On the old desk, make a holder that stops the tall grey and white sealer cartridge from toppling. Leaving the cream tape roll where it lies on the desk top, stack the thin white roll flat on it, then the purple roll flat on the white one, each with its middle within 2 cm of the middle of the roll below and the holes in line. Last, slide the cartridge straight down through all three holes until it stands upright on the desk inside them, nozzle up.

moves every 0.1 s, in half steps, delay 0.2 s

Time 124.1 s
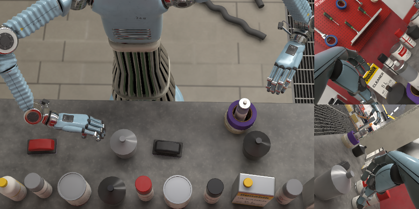C569 R423933384518592466598483507046t516558627i525620627m507621628r489621622l472623606e359844439 L603911428498593462553533578090t516464627i525358628m507357627r489357623l472354606e584825488

done
